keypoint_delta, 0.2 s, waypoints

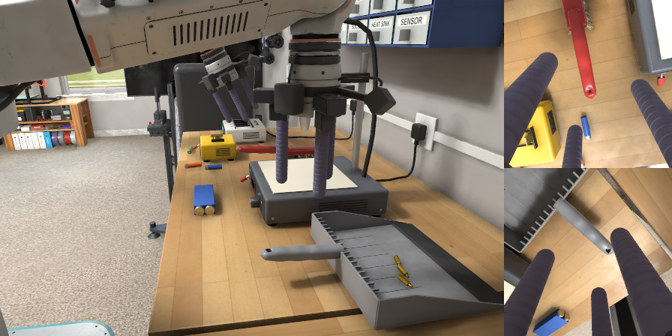R 78 183 458, 0 100 0, 18 0 -98, 63. L -27 186 950, 42 91 6, 14 0 -99, 80. Camera 357, 0 34 94, 100 1 0

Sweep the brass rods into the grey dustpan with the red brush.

done
